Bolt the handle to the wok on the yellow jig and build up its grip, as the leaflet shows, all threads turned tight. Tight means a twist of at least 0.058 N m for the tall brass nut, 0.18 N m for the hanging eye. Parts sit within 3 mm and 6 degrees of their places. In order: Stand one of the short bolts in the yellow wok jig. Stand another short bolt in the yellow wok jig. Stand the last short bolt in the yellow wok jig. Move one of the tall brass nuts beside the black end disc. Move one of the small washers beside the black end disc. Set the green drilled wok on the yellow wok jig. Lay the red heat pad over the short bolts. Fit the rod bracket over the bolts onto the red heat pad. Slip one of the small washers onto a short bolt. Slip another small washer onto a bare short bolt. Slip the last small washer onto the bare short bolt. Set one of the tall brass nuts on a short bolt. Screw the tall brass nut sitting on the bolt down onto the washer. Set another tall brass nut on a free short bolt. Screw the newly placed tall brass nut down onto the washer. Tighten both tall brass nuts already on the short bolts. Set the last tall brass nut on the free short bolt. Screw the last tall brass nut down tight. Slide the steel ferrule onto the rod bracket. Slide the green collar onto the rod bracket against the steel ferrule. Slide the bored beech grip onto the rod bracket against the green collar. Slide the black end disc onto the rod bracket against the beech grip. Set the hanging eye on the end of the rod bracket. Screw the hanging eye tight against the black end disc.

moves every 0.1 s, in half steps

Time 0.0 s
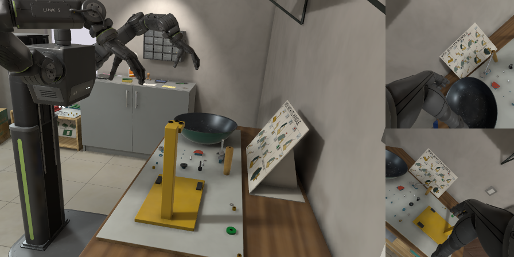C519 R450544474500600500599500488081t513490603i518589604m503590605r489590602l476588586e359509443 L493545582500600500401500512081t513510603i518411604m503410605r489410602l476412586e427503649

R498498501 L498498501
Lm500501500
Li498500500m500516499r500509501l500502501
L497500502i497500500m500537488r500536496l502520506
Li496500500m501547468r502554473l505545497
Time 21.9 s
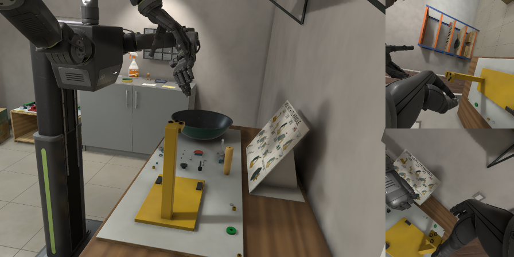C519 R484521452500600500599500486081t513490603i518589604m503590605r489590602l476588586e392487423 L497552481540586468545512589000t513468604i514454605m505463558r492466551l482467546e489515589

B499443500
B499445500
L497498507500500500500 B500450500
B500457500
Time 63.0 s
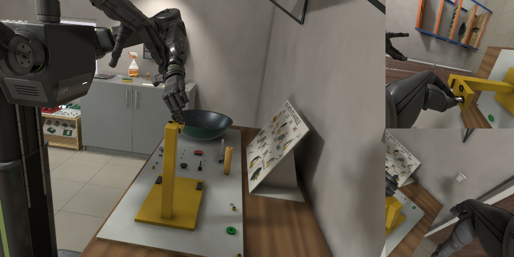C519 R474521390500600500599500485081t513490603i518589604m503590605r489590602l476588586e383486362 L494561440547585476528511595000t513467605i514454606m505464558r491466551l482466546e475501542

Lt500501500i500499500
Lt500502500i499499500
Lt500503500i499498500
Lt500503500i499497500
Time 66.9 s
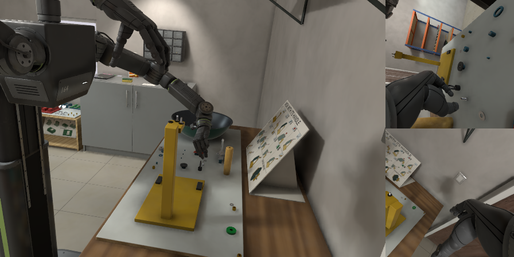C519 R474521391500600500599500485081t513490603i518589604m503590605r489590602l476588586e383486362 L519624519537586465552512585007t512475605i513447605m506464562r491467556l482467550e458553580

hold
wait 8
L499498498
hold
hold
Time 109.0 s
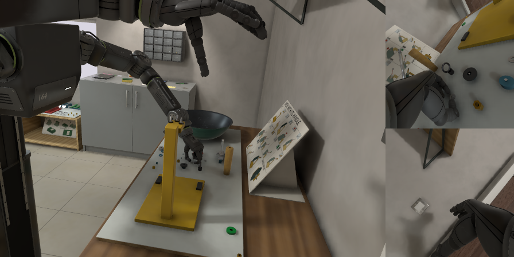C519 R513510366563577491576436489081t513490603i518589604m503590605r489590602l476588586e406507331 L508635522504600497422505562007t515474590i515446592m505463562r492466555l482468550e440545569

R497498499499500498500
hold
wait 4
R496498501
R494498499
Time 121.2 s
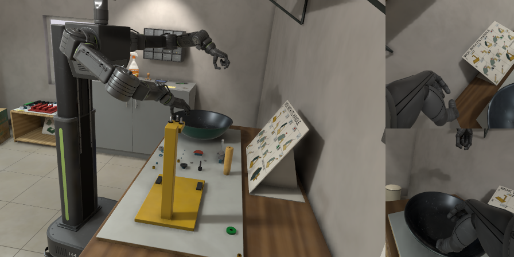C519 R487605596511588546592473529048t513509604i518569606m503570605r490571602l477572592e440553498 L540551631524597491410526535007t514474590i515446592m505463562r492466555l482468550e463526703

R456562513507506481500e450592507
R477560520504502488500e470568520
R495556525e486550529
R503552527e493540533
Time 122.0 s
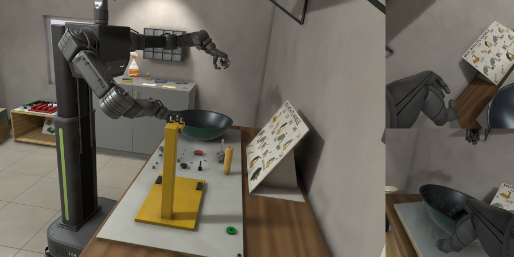C519 R485621602518586548590466527048t513509604i518569606m503570605r490571602l477572592e433572505 L540551631524597491410526535007t514474590i515446592m505463562r492466555l482468550e463526703

R500502500
hold
hold
hold
Rt500505500i500496500m500495500r500495500l500494500
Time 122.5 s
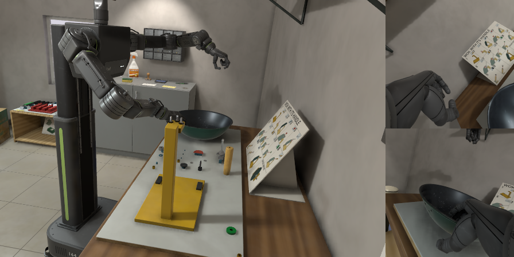C519 R485621602518586547590466527048t513509604i518569606m503569605r490570602l477571592e433572506 L540551631524597491410526535007t514474590i515446592m505463562r492466555l482468550e463526703

hold
Rt500505500i500495500m500495500r500495500l500495500
Rt500504500i500495500m500495500r500495500l500494500
Rt500504500i500494500m500495500r500495500l500494500
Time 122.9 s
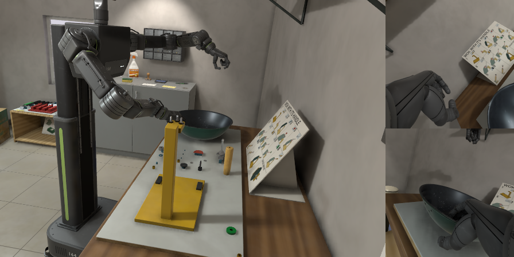C519 R485621602518586547590466527036t513515605i518563606m504563605r490564602l477563592e433572506 L540551631524597491410526535007t514474590i515446592m505463562r492466555l482468550e463526703

Rt500504500i500494500m500495500r500495500l500495500
Rt500504500i500494500m500495500r500495500l500495500
Rt500504500i500494500m500495500r500495500l500495500
Rt500504500i500494500m500495500r500495500l500495500
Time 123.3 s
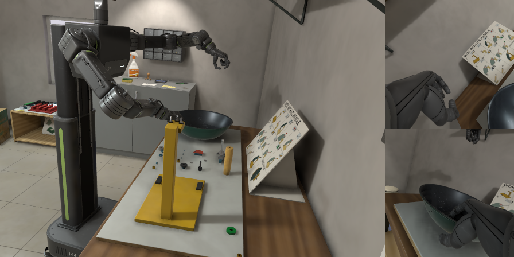C519 R485621602518586547590466527024t513519605i518556606m504557605r490558602l477557592e433572506 L540551631524597491410526535007t514474590i515446592m505463562r492466555l482468550e463526703

Rt500505500i500494500m500495500r500495500l500495500
Rt499505500i500494500m500495500r500495500l500495500
Rt499505500i500494500m500495500r500495500l500495500
Rt500505500i500493500m500494500r500495500l500495500
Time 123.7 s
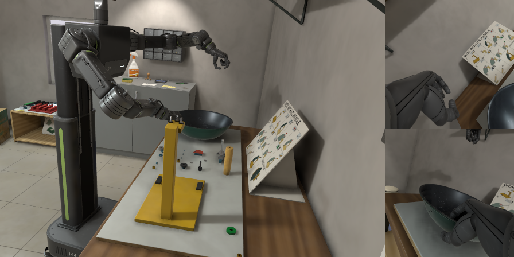C519 R485621602518586547590466527012t512525605i518549606m504550606r490551602l476551592e433572506 L540551631524597491410526535007t514474590i515446592m505463562r492466555l482468550e463526703

Rt500505500i500493500m500494500r500495500l500495500
Rt500505500i500494500m500494500r500494500l501495500
Rt500505500i500497499m500494500r500494500l501495500
Rt500505500i500498499r500495500
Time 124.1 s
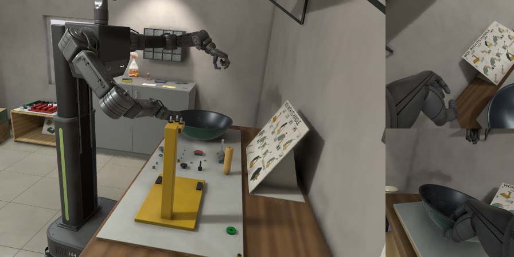C519 R486621602518586547590466527001t513530605i518543606m504544606r490545603l477545592e433572506 L540551631524597491410526535007t514474590i515446592m505463562r492466555l482468550e463526703

Rm500499499
Rt502517493i499489495m500496497r500497499l500495500
Rt504532483i498481491m501492495r501495498
Rt507541471i497475485m501488493r501493497l501497499
Ri497477487m500491495l502496498
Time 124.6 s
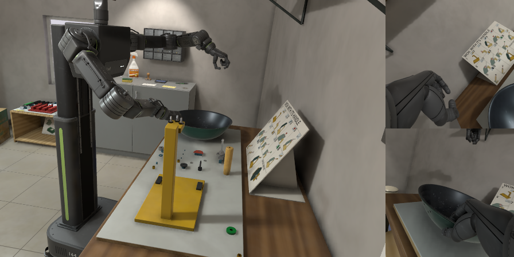C519 R485621602518586547590466527000t513531605i518541605m504541604r490543602l476542593e433572506 L540551631524597491410526535007t514474590i515446592m505463562r492466555l482468550e463526703

Rt507541472i497477486m500491495
Rl501497499
R497500499501502502500
hold
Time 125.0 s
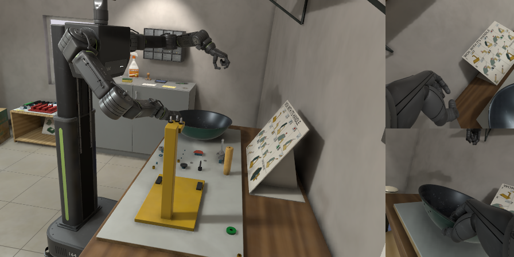C519 R485621602519586548590465527000t513531604i518540605m504541604r489542602l477542592e433572506 L540551631524597491410526535007t514474590i515446592m505463562r492466555l482468550e463526703

hold
hold
R499478498501500504500
R500454500499498510500
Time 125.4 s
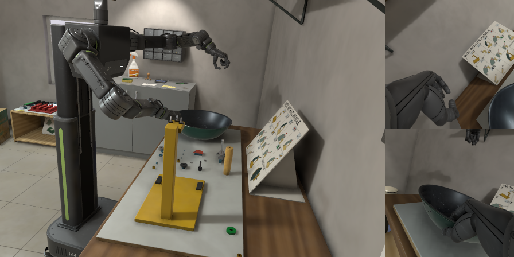C519 R485621602519586548590465526000t513531604i518540605m503541604r489542602l477542592e433572506 L540551631524597491410526535007t514474590i515446592m505463562r492466555l482468550e463526703

R503418501501496516500t506541472m501492496l502497499e549422484
R501390502503496522500e560394482
R502368496504500528500
R503362491507506532500
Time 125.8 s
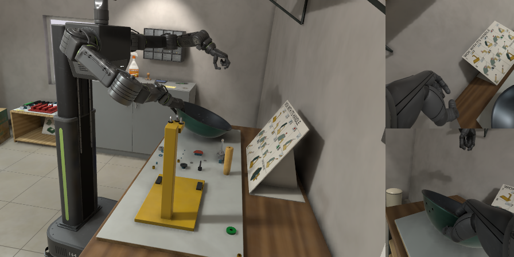C519 R486602602507587549594477527000t514533604i518542606m505541605r490541602l478541592e441558503 L540551631524597491410526535007t514474590i515446592m505463562r492466555l482468550e463526703

R507374481511512531500t505539473i496474485
R511392476516520531500e512424478
R512412471519526528500e501442476
R515424468519530526500
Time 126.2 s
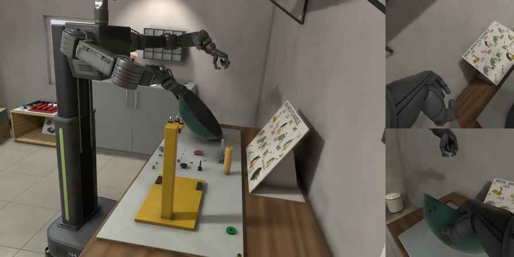C519 R488585599497582557599493514000t515533604i518543606m505540604r490539601l478540591e444543499 L540551631524597491410526535007t514474590i515446592m505463562r492466555l482468550e463526703

R516428466519532526500i496472484l500499499
R516430466518532524500
R516430466520532523500i496473484m499495497r500498499l499500500
R514432467519530521500t502539473m499497498
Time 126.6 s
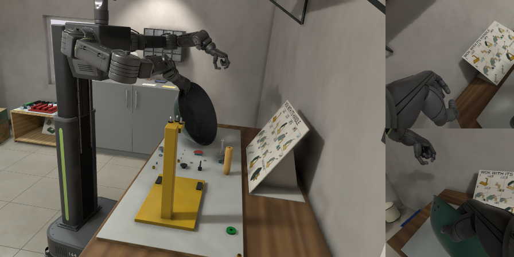C519 R491575594496576565600507498000t517533604i518543606m505537603r490537600l478539591e443538495 L540551631524597491410526535007t514474590i515446592m505463562r492466555l482468550e463526703

R516434466520530523500i496472483m499499500e489476483
R516438466522528522500t499538474i496471483m499501501e486476478
R521444462524526522500e483482478
R522452461529522522500e479488476
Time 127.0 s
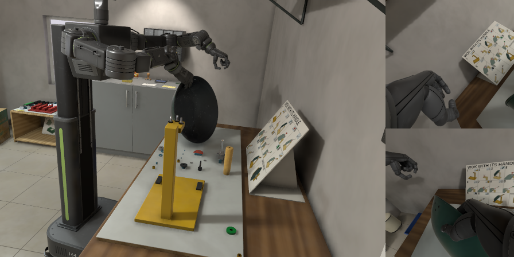C519 R495563588498565576595524482000t518535603i518545606m503538603r490536600l478539591e440534491 L540551631524597491410526535007t514474590i515446592m505463562r492466555l482468550e463526703

R526460459533518521500t498536475i496469482r500499500e475498473
R526466459535514520500e472506473
R526470459535514520500e476508478
R526470459537514519500t499536475i496468481m501497498r501498500e476508478
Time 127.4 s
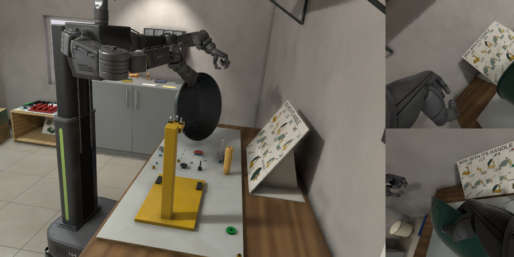C519 R500558582498548588589540480000t516535603i518545606m503539604r490536600l478539591e436535487 L540551631524597491410526535007t514474590i515446592m505463562r492466555l482468550e463526703

R526470459537514519500
R526470459537512516500
R524472460537512516500t498536476m500497499r500498499
R524474460538514518500
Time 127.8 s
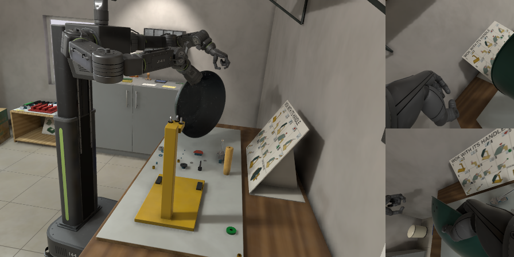C519 R504553576500528596583554484000t516535603i518545606m504539604r490535601l478539591e432537484 L540551631524597491410526535007t514474590i515446592m505463562r492466555l482468550e463526703

R522476461538516518500
R521480462539516515500t498536475r501496498
R519486463539518512500
R517490465540520509500
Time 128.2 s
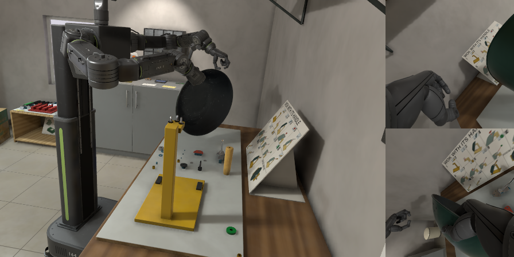C519 R509550570508507599576564489000t515534604i518545606m503540605r490535601l478539591e429541482 L540551631524597491410526535007t514474590i515446592m505463562r492466555l482468550e463526703

R516494466539522508500
R515494468538524506500
R513496470538524506500
R513496470538524506500t497537475r502496497
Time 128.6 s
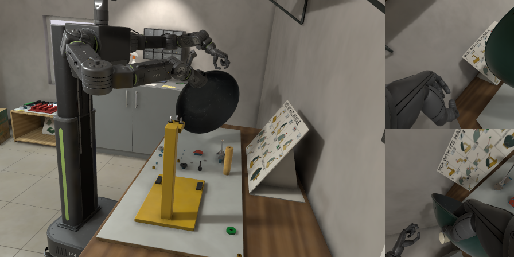C519 R512549565520489597572569493000t515534604i518545606m503541605r490535601l478539591e425545480 L540551631524597491410526535007t514474590i515446592m505463562r492466555l482468550e463526703

R512496471538524506500
R513494472539524505500
R513494472539524505500e486512497
R514494471539524505500t497537475m501494496r500496497e488516501
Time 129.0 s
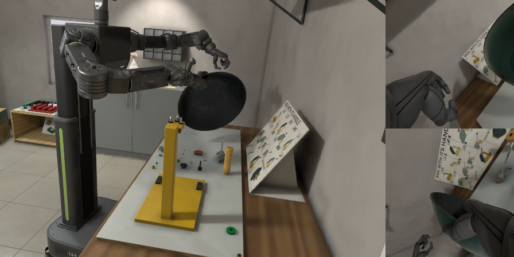C519 R516548558536468588568573499000t514533604i518545606m503542606r491537601l478539591e421548479 L540551631524597491410526535007t514474590i515446592m505463562r492466555l482468550e463526703

R514494474539524505500
R512494475539524505500
R512494478538522506500
R511494476537522504500t498537475i496470482m501491496r501493496e483594540
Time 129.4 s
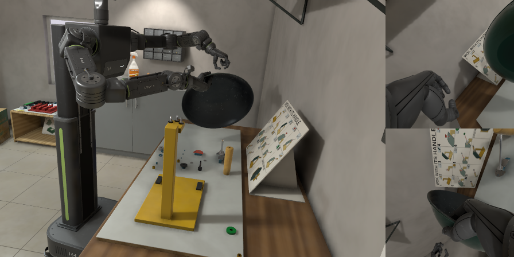C519 R520547554549454574565576505000t513533604i518544606m503543606r490540601l478539591e419556481 L540551631524597491410526535007t514474590i515446592m505463562r492466555l482468550e463526703

R508494480531518503500e487584542
R506494484523514502500e489568538
R503494491514508500500i496471483m501492497r502492495
R499494496509504499500
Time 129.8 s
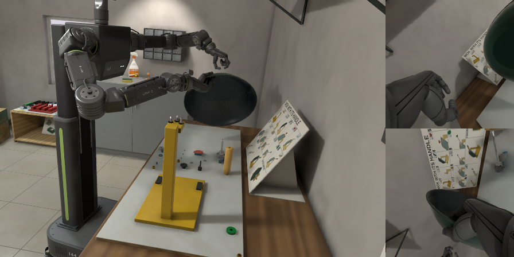C519 R521547551555447565564577508000t512532604i518544606m504543606r489540601l478539591e417568487 L540551631524597491410526535007t514474590i515446592m505463562r492466555l482468550e463526703

hold
R497494502508500497500
hold
R495494503507500496500
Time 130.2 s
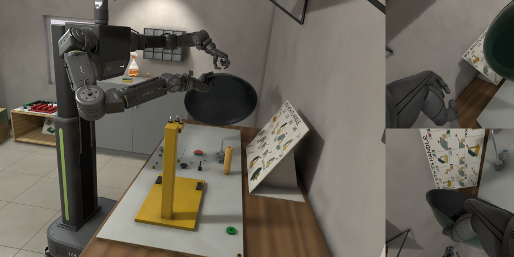C519 R521547550556446564564577509000t512532604i518544606m504544606r490541601l478539591e417569488 L540551631524597491410526535007t514474590i515446592m505463562r492466555l482468550e463526703

hold
R496494501
R496494501505500497500
hold
B500497499
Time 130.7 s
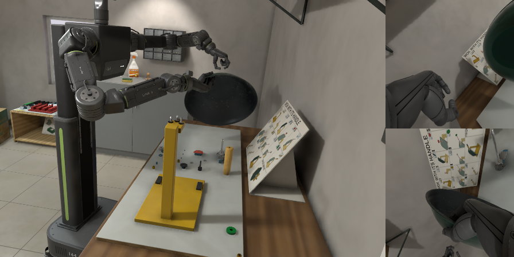C519 R521547550555446563564576509000t512532604i518544606m504544606r490541601l478539591e416569488 L540551631524597491410526535007t514474590i515446592m505463562r492466555l482468550e463526703

Rt499538476m500491495r502490494 B501488495
R496494498 B502476489
B503463484
Rr500493495 B503453479
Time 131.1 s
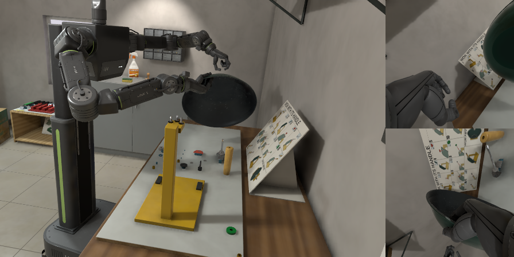C519 R518547539557446562564576508000t512532604i518544606m503543606r491540600l478539591e411569478 L539551618523597489411526537007t514474590i515446592m505463562r492466555l482468550e464526691

B503444475
B503439473
Rt501537476r503491495 B503436472
B503436471
